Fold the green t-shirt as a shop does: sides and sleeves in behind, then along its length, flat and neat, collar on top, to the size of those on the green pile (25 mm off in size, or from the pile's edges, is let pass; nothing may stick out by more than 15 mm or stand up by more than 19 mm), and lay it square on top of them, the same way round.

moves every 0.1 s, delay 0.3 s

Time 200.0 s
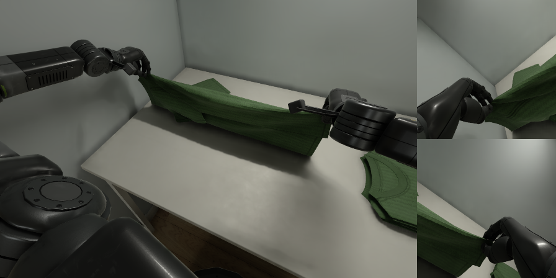C549 R576589347517591537540459582000t516544622i521559625m504559625r488555622l472556609e610545248 L437589412508591541461541418000t517457623i525443625m504442626r487449621l472448609e388537305 E537546

R497504491e500498500 L497503490
R498503493e500497500 L497501493
Re499498501 L499500496
R500499498
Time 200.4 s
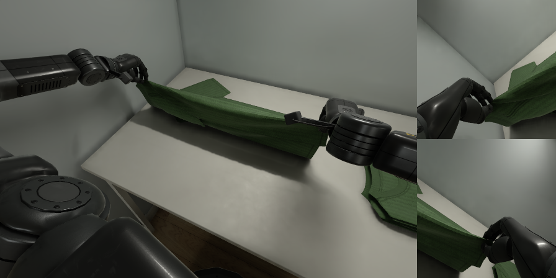C549 R574592343518591537540459582000t516544622i521559625m504559625r488555622l472556609e611546247 L435592407508591541461541418000t517457623i525443625m504442626r487449621l472448609e387535301 E537546

hold
hold
hold
hold
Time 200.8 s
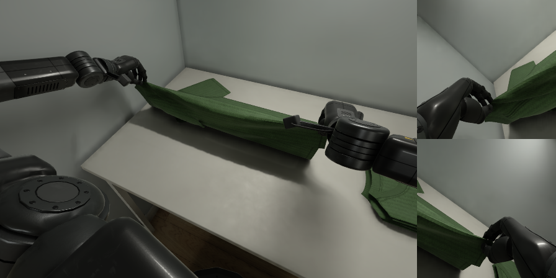C549 R574592342518591537540459582000t516544622i521559625m504559625r488555622l472556609e611546247 L435592406508591541461541418000t517457623i525443625m504442626r487449621l472448609e386535301 E537546

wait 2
R499499496 L499499496
R498499494 L498499493
R497499491 L496499490
R496499488500499500500 L495499487
R494500485 L494500484
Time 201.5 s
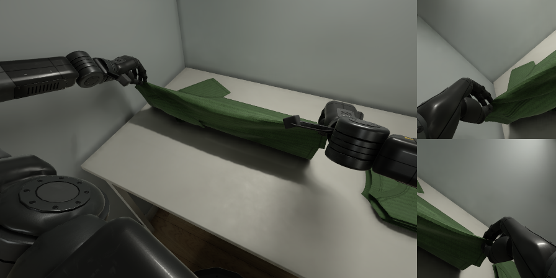C549 R574593341518591537540459582000t516544622i521559625m504559625r488555622l472556609e612546247 L434593406508591541461541418000t517457623i525443625m504442626r487449621l472448609e386535300 E537546

R493501483499500500500 L493501482
R493503483 L492502482
R493503483 L492503482
R493504484 L493503483
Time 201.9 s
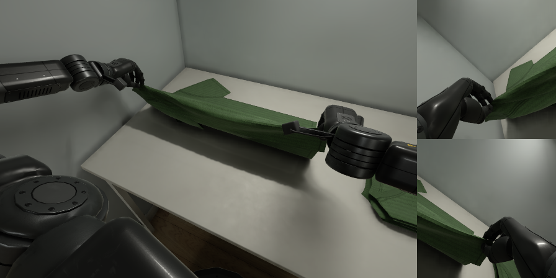C549 R571593337517591537539459582000t516544622i521559625m504559625r488555622l472556609e613546245 L432593401508591541461541418000t517457623i525443625m504442626r487449621l472448609e384533295 E537546

R494504484e502499498 L493504483500501500500
R495504485 L493504484
R494504485 L493505484
R494506485 L494505485
